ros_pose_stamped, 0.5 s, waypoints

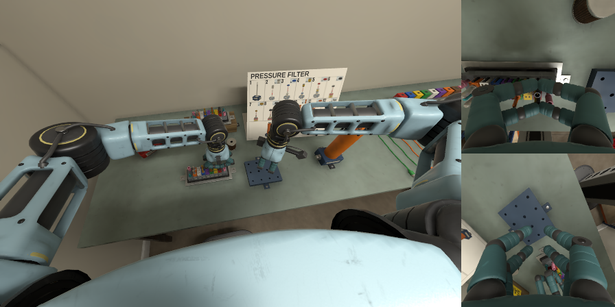R 350 -192 135, -1 0 -100, -82 58 1, 17, tips 19 -17 131, 19 16 131, -19 17 131, -19 -17 131. L 419 -22 55, -1 0 -100, -1 -100 0, 0, tips 19 6 109, 19 -7 109, -19 -5 105, -19 8 107. Base. Head -11 58. Camera 121 -14 623, 52 -10 -85, -19 -98 0
right_pose: {position: {x: 0.3500, y: -0.1923, z: 0.1349}, orientation: {x: 0.459, y: -0.888, z: -0.001, w: 0.003}}
right_gripper: {position: 0.0168}
right_thumb: {thumb_x: 0.0186, thumb_y: -0.0165, thumb_z: 0.1313}
right_index: {index_x: 0.0186, index_y: 0.0165, index_z: 0.1313}
right_middle: {middle_x: -0.0186, middle_y: 0.0166, middle_z: 0.1313}
right_ring: {ring_x: -0.0186, ring_y: -0.0166, ring_z: 0.1313}
left_pose: {position: {x: 0.4188, y: -0.0224, z: 0.0554}, orientation: {x: -1.000, y: 0.007, z: 0.004, w: 0.001}}
left_gripper: {position: 0.0000}
left_thumb: {thumb_x: 0.0186, thumb_y: 0.0060, thumb_z: 0.1087}
left_index: {index_x: 0.0186, index_y: -0.0071, index_z: 0.1089}
left_middle: {middle_x: -0.0186, middle_y: -0.0052, middle_z: 0.1049}
left_ring: {ring_x: -0.0186, ring_y: 0.0076, ring_z: 0.1065}
base: {forward: 0.0000, left: 0.0000, turn_left: 0.000}
head: {pan: -0.190, tilt: 1.016}

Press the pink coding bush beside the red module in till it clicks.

right_pose: {position: {x: 0.3485, y: -0.2679, z: 0.1359}, orientation: {x: 0.459, y: -0.888, z: 0.000, w: 0.003}}
right_gripper: {position: 0.0167}
right_index: {index_x: 0.0186, index_y: 0.0164, index_z: 0.1313}
right_middle: {middle_x: -0.0186, middle_y: 0.0162, middle_z: 0.1315}
right_ring: {ring_x: -0.0186, ring_y: -0.0162, ring_z: 0.1315}
left_pose: {position: {x: 0.4161, y: -0.0339, z: 0.0659}, orientation: {x: -0.982, y: 0.187, z: 0.001, w: 0.002}}
left_gripper: {position: 0.0006}
left_thumb: {thumb_x: 0.0186, thumb_y: 0.0046, thumb_z: 0.1081}
left_index: {index_x: 0.0186, index_y: -0.0058, index_z: 0.1079}
left_middle: {middle_x: -0.0186, middle_y: -0.0062, middle_z: 0.1076}
left_ring: {ring_x: -0.0186, ring_y: 0.0060, ring_z: 0.1074}
base: {forward: -0.0002, left: -0.0002, turn_left: 0.000}
